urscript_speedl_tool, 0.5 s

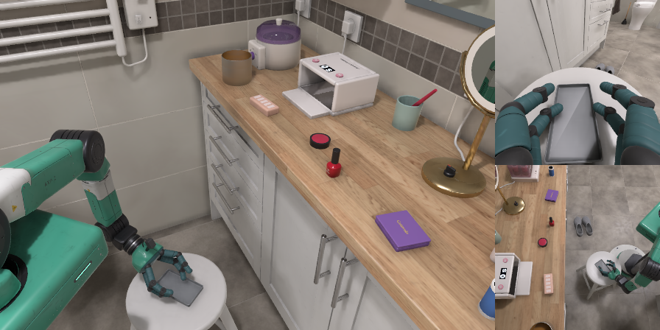R -202 932 680, 77 46 -45, -50 0 -86, 68, tips 18 -42 147, 18 42 147, -18 33 146, -18 -32 146. Camera 1423, 0 60 80, 100 0 0

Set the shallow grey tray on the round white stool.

speedl(in_tool([-0.013, 0.001, 0.007, 0.00, 0.00, 0.00]), a=5)
rq_move(117)
set_thumb([0.000, 0.000, 0.000])
set_index([0.000, 0.000, 0.000])
set_middle([0.000, 0.003, 0.000])
set_ring([0.000, -0.007, -0.001])
